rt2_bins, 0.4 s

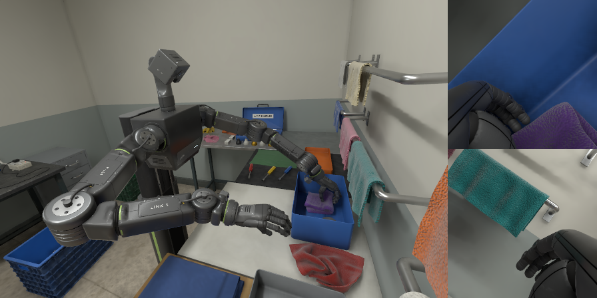R 553 -290 1042, 60 20 -78, 79 4 62, 44, tips 13 11 104, 18 67 105, 3 68 105, -11 68 102, -23 70 92. L 710 154 844, 2 0 -100, -100 0 -2, 34, tips 13 -16 105, 18 -63 105, 3 -63 105, -11 -63 102, -23 -65 92. Base. Camera 618 -715 1447, -38 84 -38, 92 38 -9

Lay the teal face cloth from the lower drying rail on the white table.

0 128 128 128 128 128 128 116 128 128 128 128 128 128 128 128 128 128 128 128 128 128 128 129 128 132 127 122 128 147 128 128 128 128 128 128 128 128 128 128 128 128 128 128 128 128 128 128
